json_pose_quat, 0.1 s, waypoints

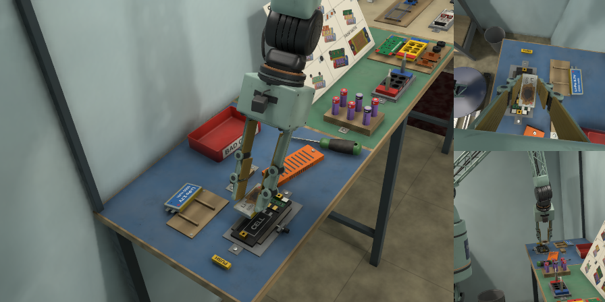R 625 52 79, 2 44 -90, 100 -1 1, 45. Base. Camera 186 601 771, 52 -58 -63, -78 -61 -8
{"arm": {"position": [0.625, 0.052, 0.079], "rotation": [0.155, -0.692, -0.685, -0.168], "gripper": 0.045}, "base": [0.000, 0.000, 0.000]}

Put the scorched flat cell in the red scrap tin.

{"arm": {"position": [0.681, 0.007, 0.085], "rotation": [0.165, -0.704, -0.664, -0.189], "gripper": 0.040}}
